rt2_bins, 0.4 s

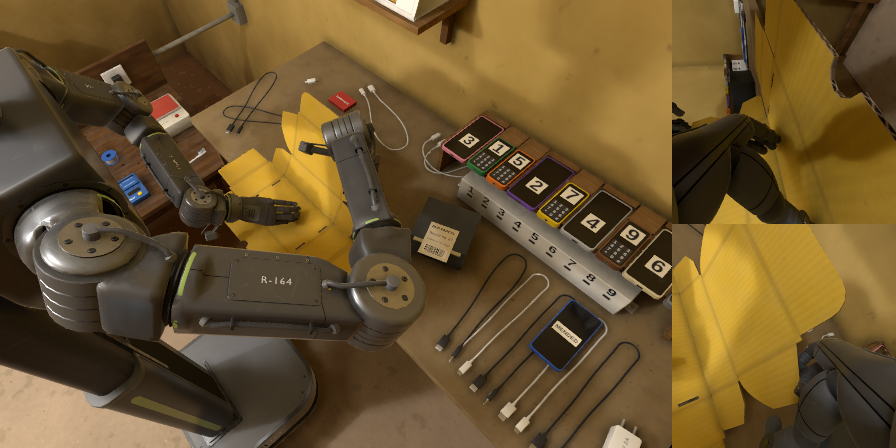R 488 -112 996, -22 -10 -97, 84 49 -24, 29, tips 13 10 91, 13 67 91, 6 37 62, -8 34 56, -18 33 50. L 364 38 860, 68 29 -67, -41 91 -2, 81, tips 11 12 102, 14 -90 103, 3 -89 106, -11 -90 102, -24 -88 86. Base. Camera 167 -533 1668, 29 46 -84, 77 -64 -9

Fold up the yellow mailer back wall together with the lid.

0 85 123 129 142 135 180 169 128 128 128 128 128 128 127 128 128 128 128 128 128 128 128 128 128 128 128 128 128 20 130 127 129 130 129 129 128 128 128 128 128 128 128 128 128 128 128 128
